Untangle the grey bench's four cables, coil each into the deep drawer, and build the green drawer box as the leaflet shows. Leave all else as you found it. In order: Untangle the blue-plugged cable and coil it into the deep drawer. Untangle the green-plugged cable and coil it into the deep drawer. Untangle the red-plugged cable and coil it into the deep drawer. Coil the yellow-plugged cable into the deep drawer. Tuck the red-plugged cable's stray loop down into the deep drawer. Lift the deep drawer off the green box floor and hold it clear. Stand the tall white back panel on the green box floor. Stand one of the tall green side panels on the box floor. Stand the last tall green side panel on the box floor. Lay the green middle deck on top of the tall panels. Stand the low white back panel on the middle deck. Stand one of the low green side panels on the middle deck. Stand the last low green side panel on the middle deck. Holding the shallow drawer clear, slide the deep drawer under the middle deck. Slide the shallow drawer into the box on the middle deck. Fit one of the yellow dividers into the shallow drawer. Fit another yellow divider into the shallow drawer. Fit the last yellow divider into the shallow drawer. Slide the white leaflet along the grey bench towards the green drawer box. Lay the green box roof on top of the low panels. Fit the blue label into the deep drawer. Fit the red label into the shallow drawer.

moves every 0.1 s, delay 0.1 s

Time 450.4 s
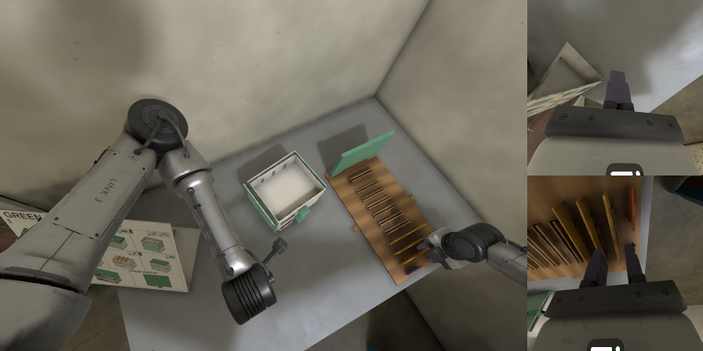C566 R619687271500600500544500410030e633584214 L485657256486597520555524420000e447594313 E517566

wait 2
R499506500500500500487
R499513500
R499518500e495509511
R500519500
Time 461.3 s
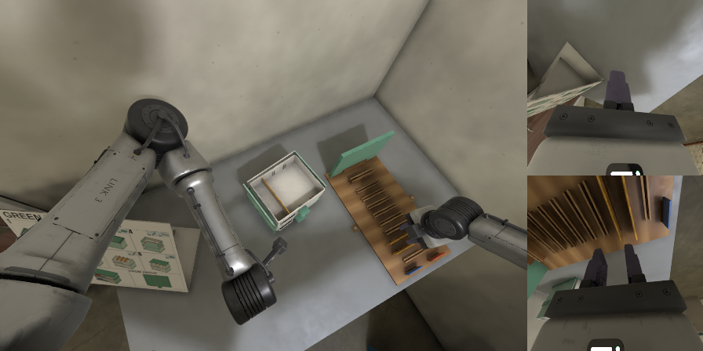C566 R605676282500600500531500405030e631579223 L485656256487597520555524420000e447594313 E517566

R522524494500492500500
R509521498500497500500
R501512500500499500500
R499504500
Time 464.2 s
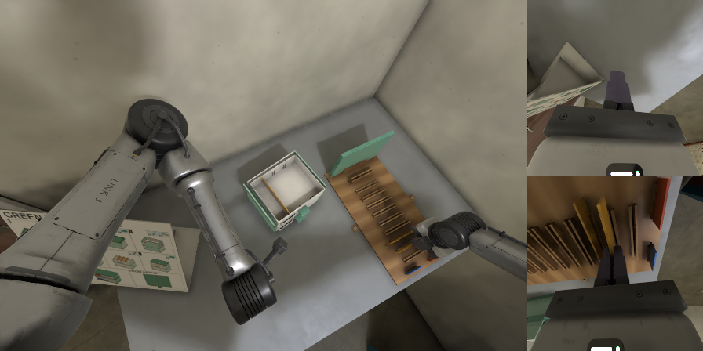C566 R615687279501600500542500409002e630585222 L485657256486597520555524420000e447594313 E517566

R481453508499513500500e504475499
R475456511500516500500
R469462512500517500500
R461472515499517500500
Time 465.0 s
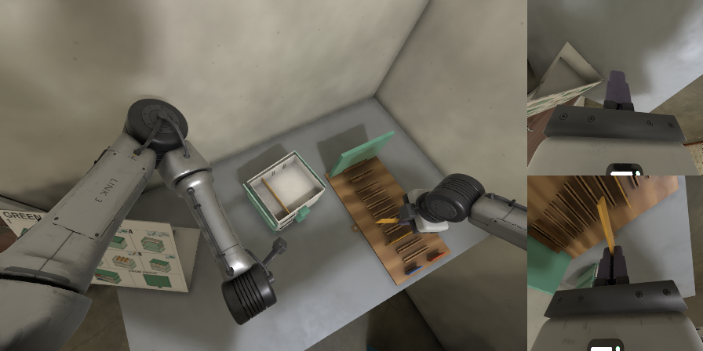C566 R588658289500600500500500400002e629573230 L485657256486597520555524420000e447594313 E517566

R452500520500515500500
R452500519500515500500
R451500519500515500500
R451501518500516500500
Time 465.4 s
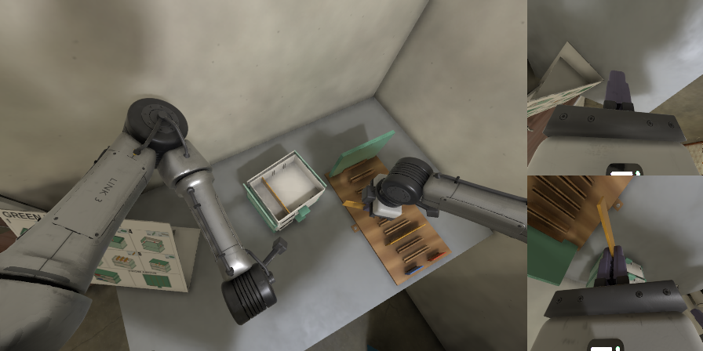C566 R569659297500600499477499403002e620576245 L487658255486597520556524421000e448595311 E517566

R451500519501516500500e468505532
R451500519501515500500
R452499519500515500500
R452500518500515500500
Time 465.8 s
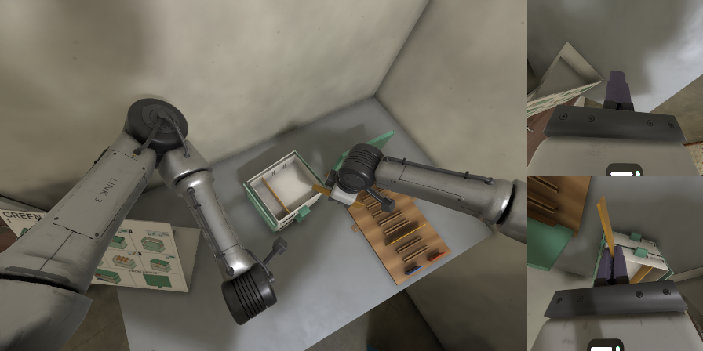C566 R547659305501600500455500411002e606579259 L487658255486597520556525421000e448595311 E517566

R454499518500516500500
R461499515500517500500e468504518
R468498513500517500500e471502515
R474497511501517500500e477502511
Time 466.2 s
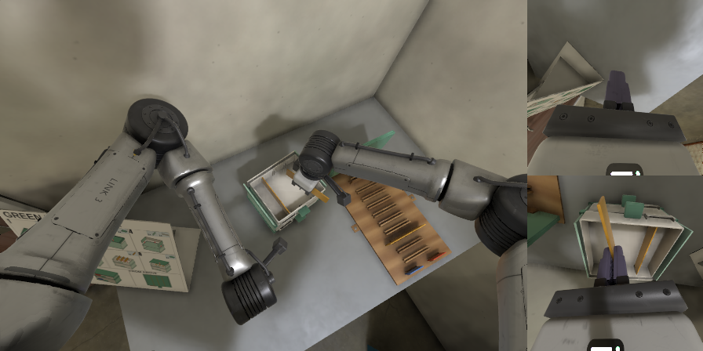C566 R527659312501600499434500425002e590583269 L487658255486597520556525421000e448595311 E517566

R478499508501515500500e481503508
R485508505500510500500e485507505
R492516503500506501500
R497519501
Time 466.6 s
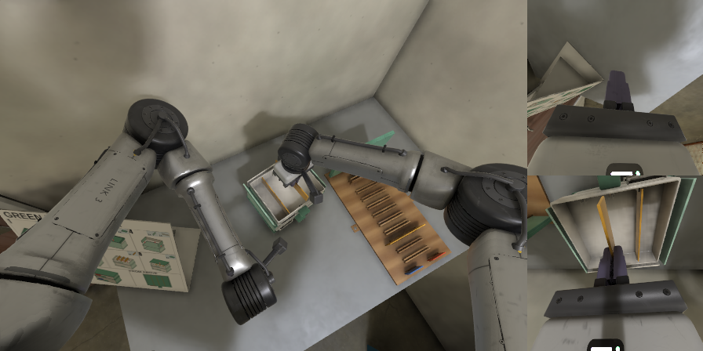C566 R516658317501600499419500441002e579584275 L485657256486597520555524420000e447594313 E517566

R499516500500501500500
R500510500
hold
hold
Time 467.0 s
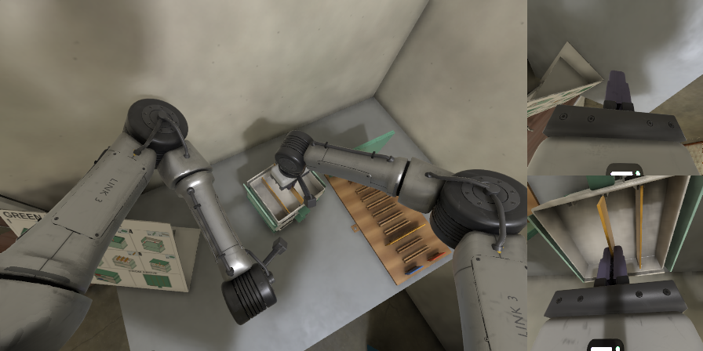C566 R515665318500600499418500443002e577588274 L485657256486597520555524420000e447594313 E517566

hold
hold
R501503501
R501506501501500499500
R500507500
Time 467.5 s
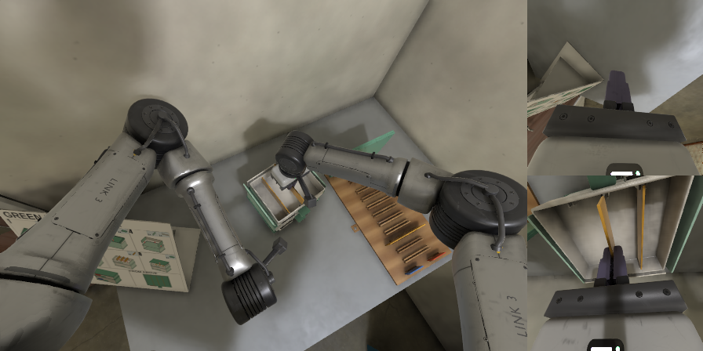C566 R516666318500600499418500443002e577588274 L485657256486597520555524420000e447594313 E517566

R500507500
R500507500
R500506500
R500504500
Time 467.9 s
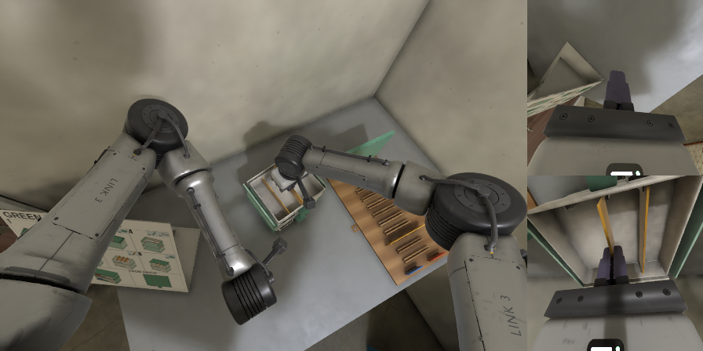C566 R516669318501600500418501443002e576590274 L485657256486597520555524420000e447594313 E517566

hold
hold
R500497499
R500493499
R500490500499500500500
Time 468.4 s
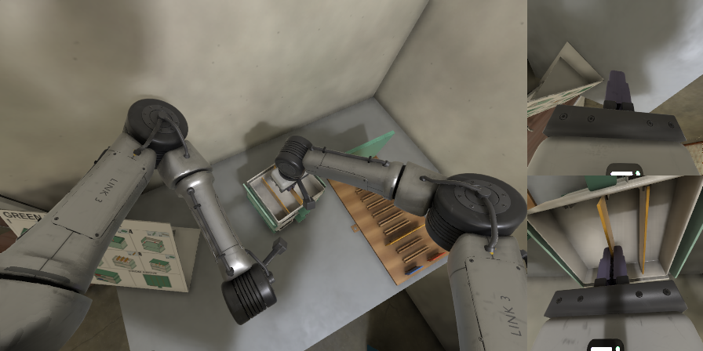C566 R516669318501600500418501443002e577590274 L485657256486597520555524420000e447594313 E517566

R500490501
R500494501
R500498500
hold
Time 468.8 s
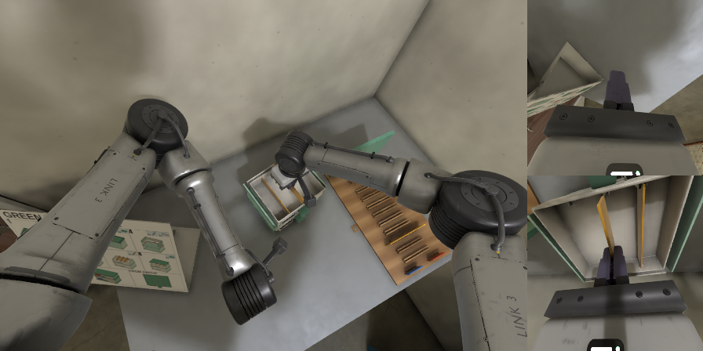C566 R516665318501600500418500443002e577588274 L485657256486597520555524420000e447594313 E517566

hold
hold
R500503500
R500507499
R500508499500499501500
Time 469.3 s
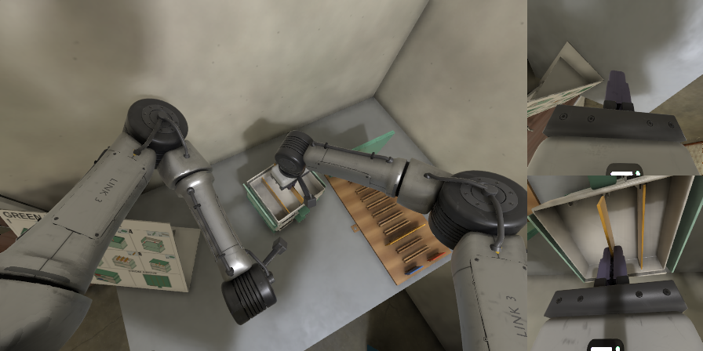C566 R516666318501600500418500443002e577589274 L485657256486597520555524420000e447594313 E517566

R500508500e499500500
R500507500500500500500e497501501
R499505500
R499504500
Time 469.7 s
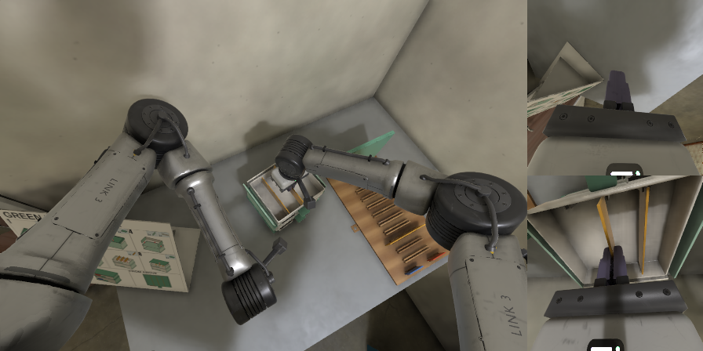C566 R516669318500600499418500443002e576590274 L485657256486597520555524420000e447594313 E517566

hold
hold
hold
R500504500
R501509500
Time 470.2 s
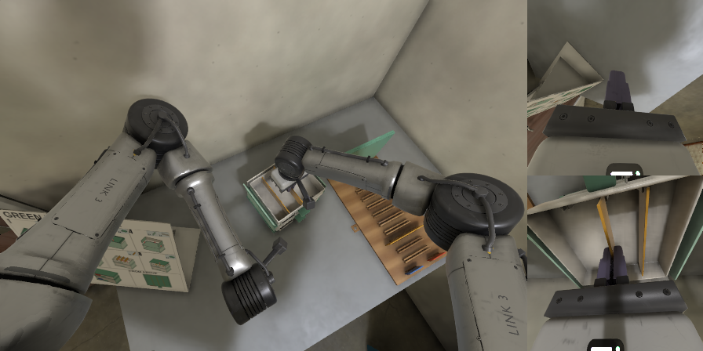C566 R515670318500600500418500443002e576591274 L485657256486597520555524420000e447594313 E517566

R500511500
R500510500
R500510500
R500508500
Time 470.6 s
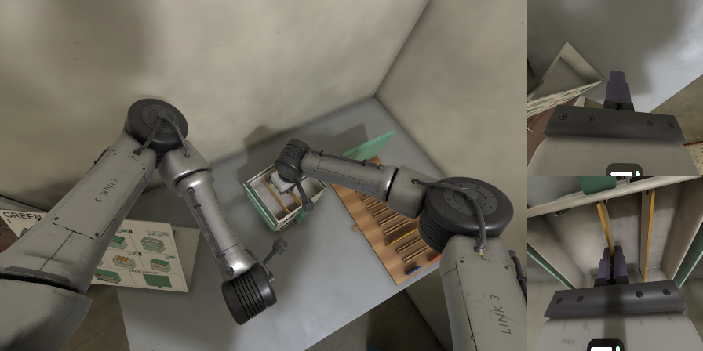C566 R515674318500600499418500443002e575593274 L485657256486597520555524420000e447594313 E517566

R501505500
hold
hold
R500500500
hold
R500500500500500500517
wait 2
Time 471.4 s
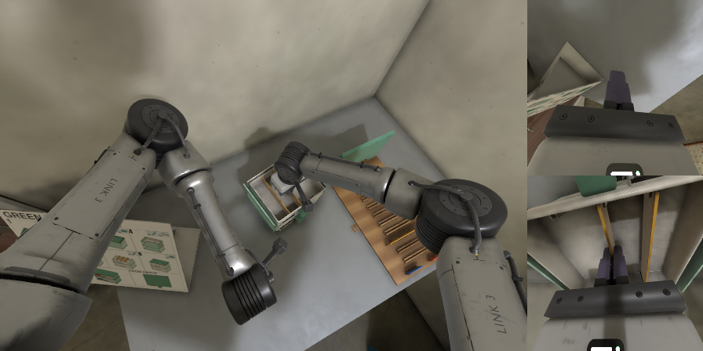C566 R515676318500600499418500443002e574595273 L485657256486597520555524420000e447594313 E517566

hold
hold
hold
R500493500
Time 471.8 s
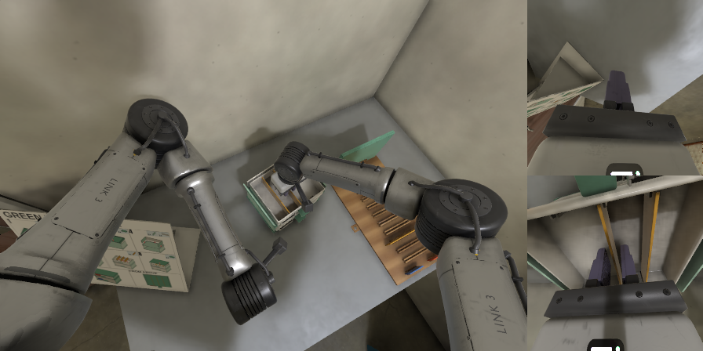C566 R515676318500600499418500443019e574595273 L485657256486597520555524420000e447594313 E517566

R500481500
R504471497500498500511
R510467490500495500500e521476498
R520475481500491500500e529477493
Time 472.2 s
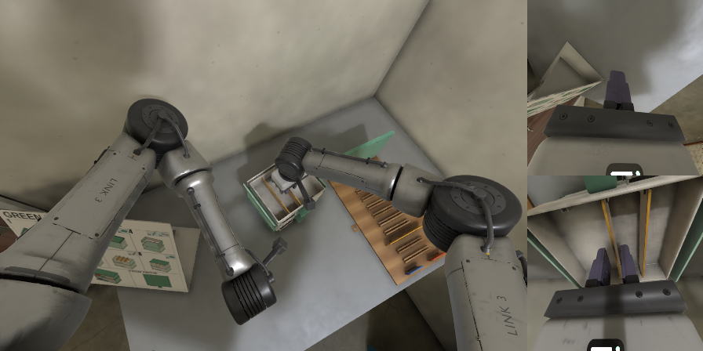C566 R516669317500600500419500442019e577591274 L485656256486597520555524420000e447594313 E517566

R529492472500486500500e534486487
R535504468499483500500
R538507470499482500500
R539507475500482500500
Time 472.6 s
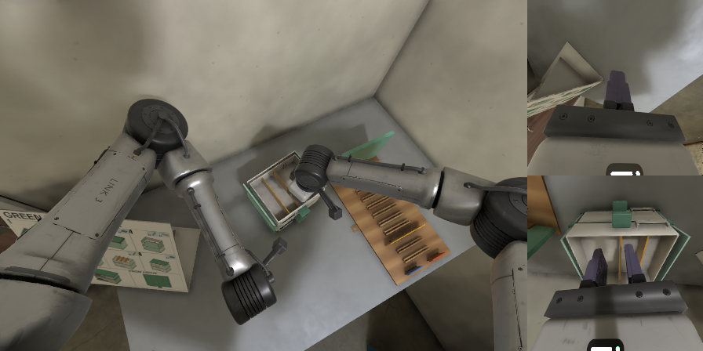C566 R528664306500600500431500427030e591584268 L485657256486597520555524420000e447594313 E517566

R540508478500482500500
R541508480500482500500e530493477
R542507482500482500500
R542506484499482500500
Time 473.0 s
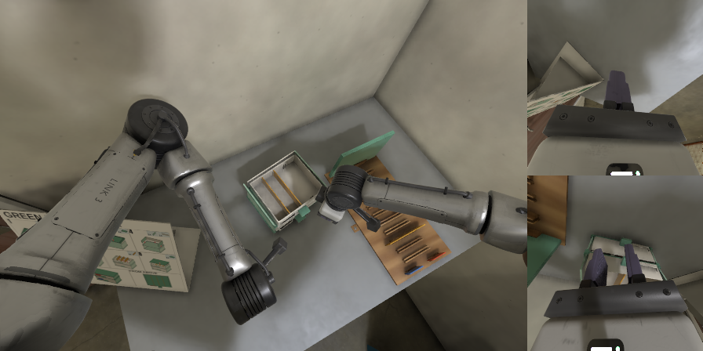C566 R545667296500600500454500411030e606582258 L485657256486597520555524420000e447594313 E517566

R542507484499482500500
R542507486500482500500
R543507487500482500500e521492475
R543507489500482500500
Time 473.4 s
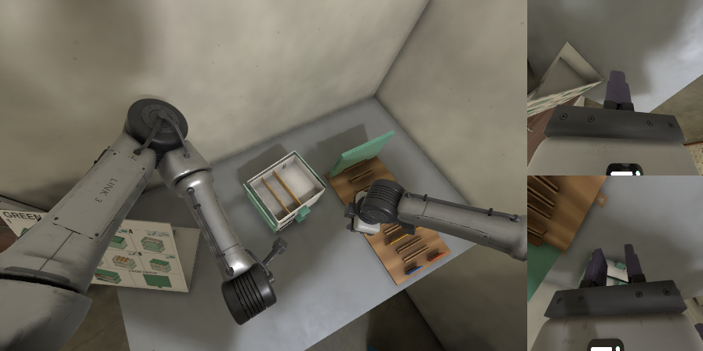C566 R564670289500600500480500402030e618580246 L485657256486597520555524420000e447593313 E517566

R543507490500482500500
R544507491500482500500e517500472
R545507493500482500500e515504472
R547507497500482500500e512503476
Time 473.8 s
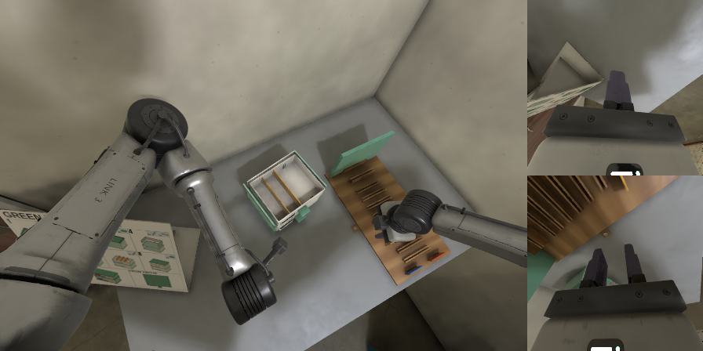C566 R585674284500600500508500400030e627579234 L487658255486597520556524421000e448595311 E517566

R548507502500482500500e508501483
R546512504500483499500e504501491
R541520504500485499500
R529524504500489500500
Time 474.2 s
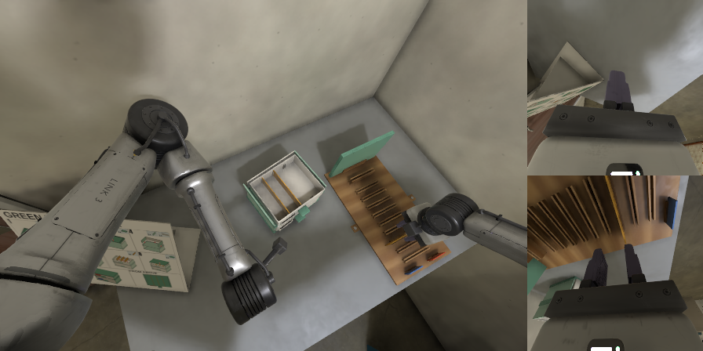C566 R604677285500600499534500406030e629579227 L485657256487597520555524420000e447594313 E517566

R515523503501494500500
R505517501
R500508500
hold
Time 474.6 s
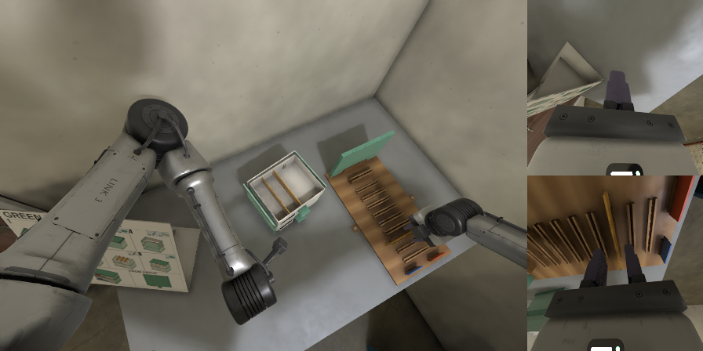C566 R612686286500600500544500410030e628584228 L485656256486597520555524420000e447593313 E517566

hold
R500500500
hold
hold
R500507500500500500487
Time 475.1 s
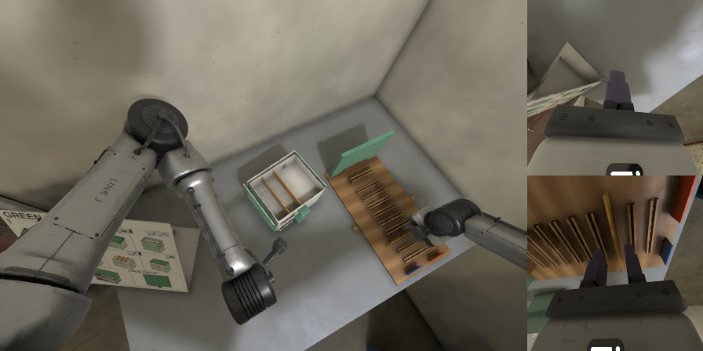C566 R612686286500600500544500410030e628584228 L485656256486597520555524420000e447593313 E517566

R500514500
R499518499
R500518500
R500516500
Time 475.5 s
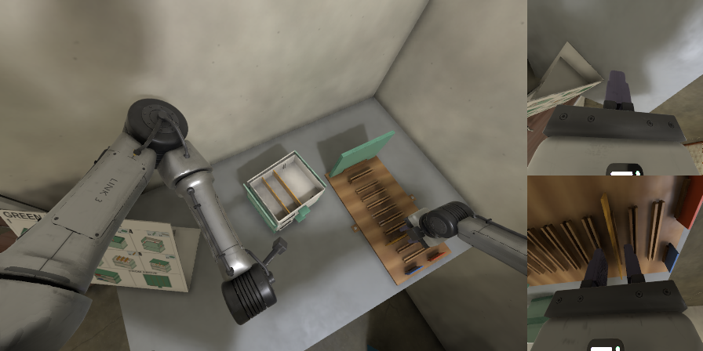C566 R612693286500600500544500410024e626588229 L485656256486597520555524420000e447594313 E517566

R499512500
R500507499
hold
hold
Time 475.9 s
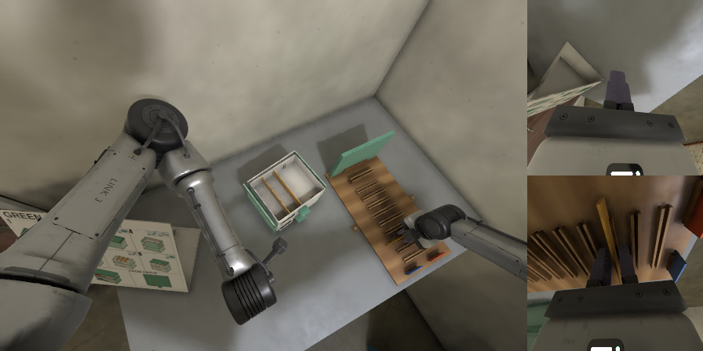C566 R612697285500600500544500410017e625591231 L485656256486597520555524420000e447593313 E517566

R500500500500500500483
hold
hold
hold
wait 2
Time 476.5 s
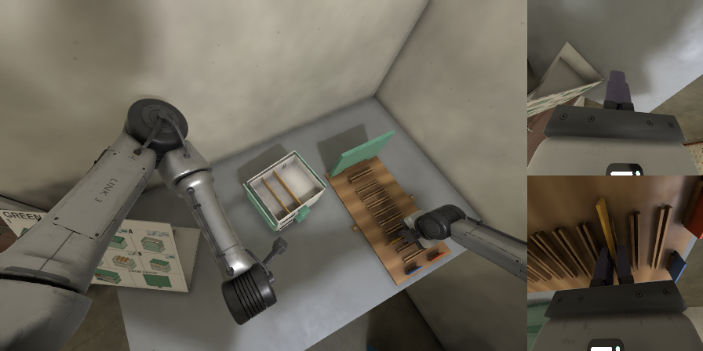C566 R612697285500600500544500410006e625591231 L485656256486597520555524420000e447593313 E517566

hold
hold
R500487501
R499473501e507481497
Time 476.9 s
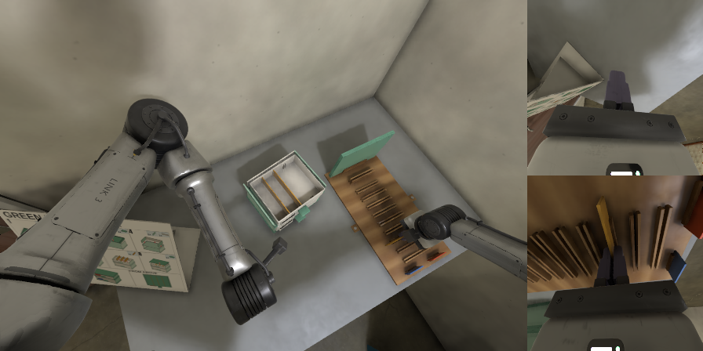C566 R612697285500600500544500410002e625591231 L485657256486597520555524420000e447593313 E517566

R498461502500503500500
R493454504499506500500
R487451505499510500500
R482452508500514500500
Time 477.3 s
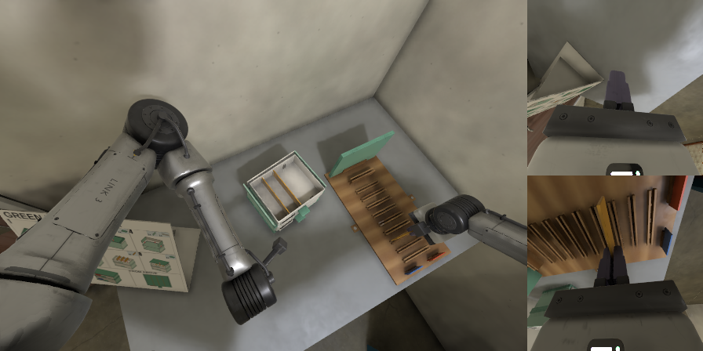C566 R609679287500600500538500408002e629582228 L485657256486597520555524420000e447594313 E517566

R476456511500516501500e501477504
R470462514500518501500e497481511
R463474516499518500500
R457485518499518500500
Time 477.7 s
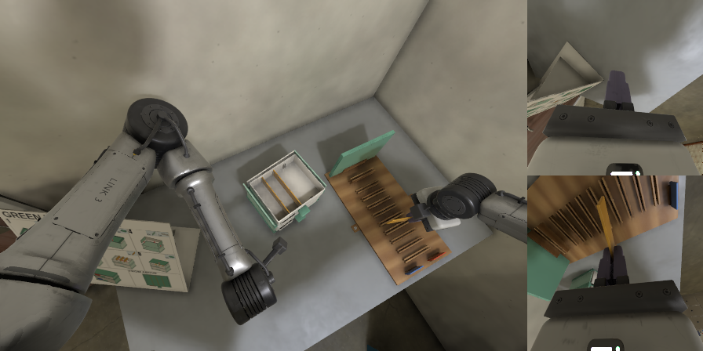C566 R600662291500600500514500401002e631573227 L487658255486597520556524421000e448595311 E517566

R454493520500517500500
R452498522500517500500e478502535
R451500522500518500500e475502536
R450500522500518500500e472505536
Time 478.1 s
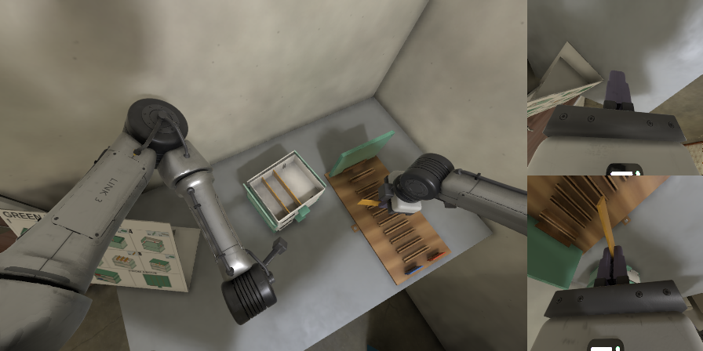C566 R579659300500600500488500401002e624573240 L487658255486597520556524421000e448595311 E517566

R451501521500517501500e471507533
R451500521500517501500
R452499522501518500500
R451501521500518500500
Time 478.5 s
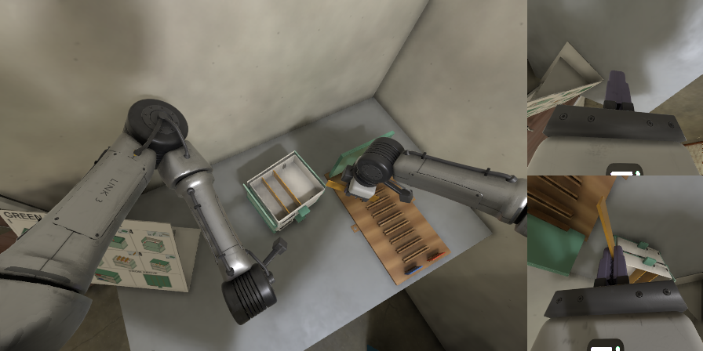C566 R556658310500600500461499408002e609575256 L485657256486597520555524420000e447594313 E517566

R452500521500518500500e462507528
R455499520500517500500e463504525
R462498517501517500500e469502519
R469498513501518500500
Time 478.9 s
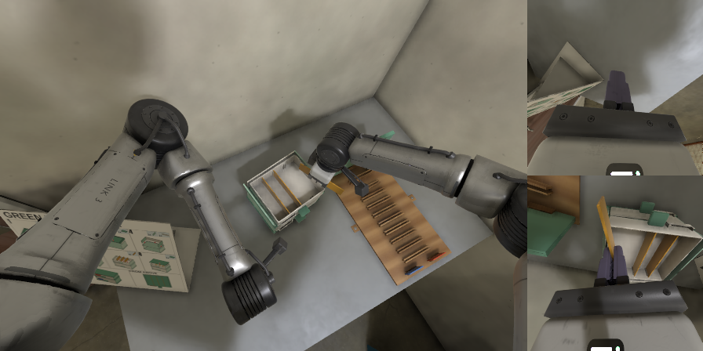C566 R536658319500600499438500422002e593578268 L485657256486597520555525420000e447594313 E517566

R476497510500517500500
R480499508500516500500
R487508506500512500500
R492517504500507500500
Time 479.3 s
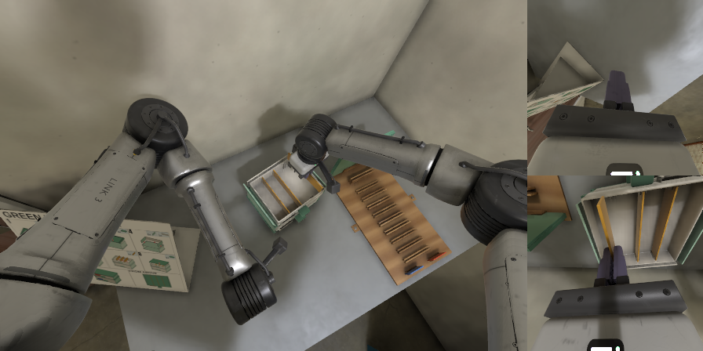C566 R527659322500600500421500439002e585580272 L487658255486597520556525421000e448595311 E517566

R497519501
R499516500
R501509500
R500503500
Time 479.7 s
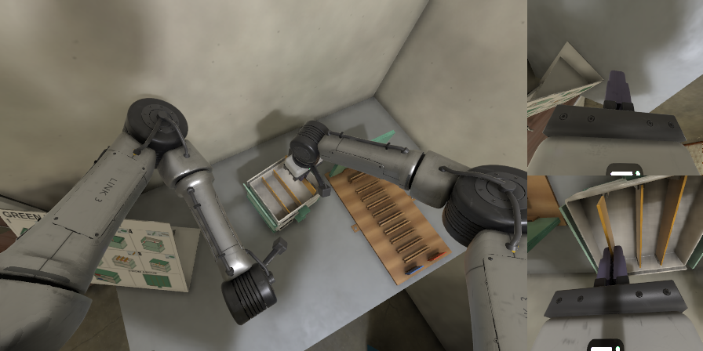C566 R526666323500600500418500443002e581585273 L487658255486597520556524421000e448595311 E517566

hold
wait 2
R501503500
R501506500
R501508500
